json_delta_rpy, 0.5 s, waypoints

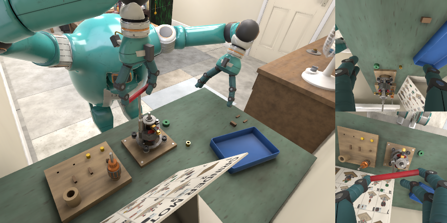R 482 -90 242, 4 -1 -100, -36 93 -2, 73, tips 0 -48 145, 12 58 146, -12 25 144. L 470 225 131, 5 -42 -90, 99 11 1, 126, tips 0 75 145, 12 -74 147, -12 -74 147. Base. Camera 854 -263 526, -62 45 -65, 54 84 7

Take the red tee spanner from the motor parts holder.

{"right": {"position": {"x": -0.5, "y": 4.8, "z": -0.1}, "rotation": {"roll": -0.2, "pitch": -0.2, "yaw": 50.3}, "grip": 0.46, "thumb": {"thumb_x": 0.0, "thumb_y": 22.0, "thumb_z": -2.0}, "index": {"index_x": 0.0, "index_y": -35.9, "index_z": -2.0}, "middle": {"middle_x": 0.0, "middle_y": 0.1, "middle_z": -0.1}}, "left": {"position": {"x": 0.3, "y": -0.2, "z": -0.1}, "index": {"index_x": 0.0, "index_y": -0.3, "index_z": -0.1}}, "base": {"forward": 0.1, "left": 0.0, "turn_left": 0.0}}
